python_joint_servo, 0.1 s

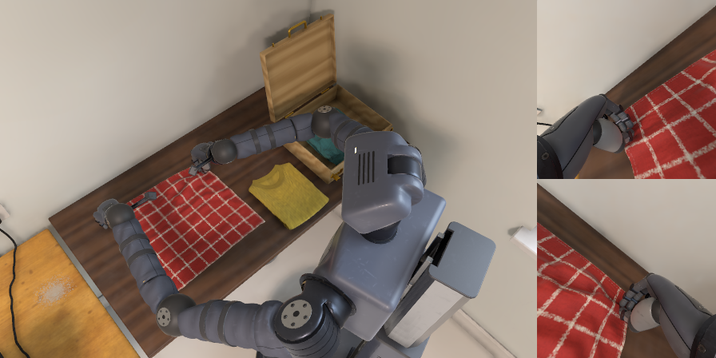R joints 62 30 -78 84 29 -72 76, 642 -156 13, 3 -1 -100, 96 -27 3, 1, tips 16 40 122, 21 55 124, 4 57 124, -12 53 122, -28 56 109. L joints 57 17 -51 54 41 -54 13, 730 140 13, 2 -1 -100, -96 26 -2, 1, tips 15 -40 122, 21 -54 124, 4 -56 124, -12 -53 122, -27 -55 109. Torso joints 636. Base. Camera 14 508 1266, 28 -49 -82, -84 -54 4
right.servo_j([1.085, 0.529, -1.369, 1.469, 0.511, -1.263, 1.327])
right.gripper.move(0.001)
right.move_thumb(0.016, 0.040, 0.122)
right.move_index(0.021, 0.055, 0.124)
right.move_middle(0.004, 0.057, 0.124)
right.move_ring(-0.012, 0.053, 0.122)
right.move_little(-0.028, 0.056, 0.109)
left.servo_j([0.991, 0.296, -0.890, 0.948, 0.718, -0.936, 0.226])
left.gripper.move(0.001)
left.move_thumb(0.015, -0.040, 0.122)
left.move_index(0.021, -0.054, 0.124)
left.move_middle(0.004, -0.056, 0.124)
left.move_ring(-0.012, -0.053, 0.122)
left.move_little(-0.027, -0.055, 0.109)
torso.move(0.636)
base.move(0.000, 0.000, 0.000)

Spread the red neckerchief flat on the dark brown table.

right.servo_j([1.084, 0.525, -1.371, 1.461, 0.515, -1.261, 1.323])
right.gripper.move(0.011)
right.move_thumb(0.015, 0.032, 0.124)
right.move_index(0.021, 0.059, 0.125)
right.move_middle(0.004, 0.060, 0.125)
right.move_ring(-0.012, 0.055, 0.122)
right.move_little(-0.028, 0.058, 0.109)
left.servo_j([0.991, 0.294, -0.891, 0.941, 0.719, -0.937, 0.222])
left.gripper.move(0.009)
left.move_thumb(0.015, -0.034, 0.124)
left.move_index(0.021, -0.058, 0.126)
left.move_middle(0.004, -0.059, 0.126)
left.move_ring(-0.012, -0.054, 0.122)
left.move_little(-0.027, -0.057, 0.109)
